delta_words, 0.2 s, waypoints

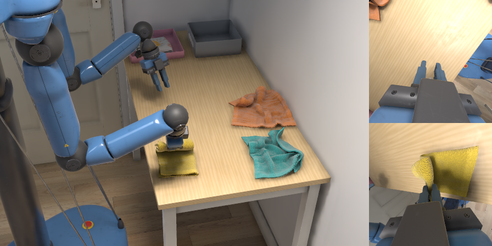R -45 1017 1248, -8 87 49, 13 50 -86, 11. L -87 991 1573, 30 93 -20, -83 15 -54, 24. Base. Camera 1093, 0 60 80, 100 0 0

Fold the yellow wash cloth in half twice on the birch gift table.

R right 2 down 12 near 13 tipaway 3 close 2 L right 0 B500500500
